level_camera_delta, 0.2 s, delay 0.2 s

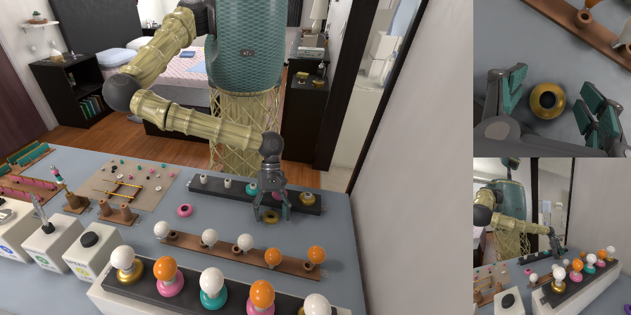R 111 627 509, 3 84 -54, -100 0 -5, 80. Camera 656, 0 61 79, 100 1 0

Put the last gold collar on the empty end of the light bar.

R500500500500500500467
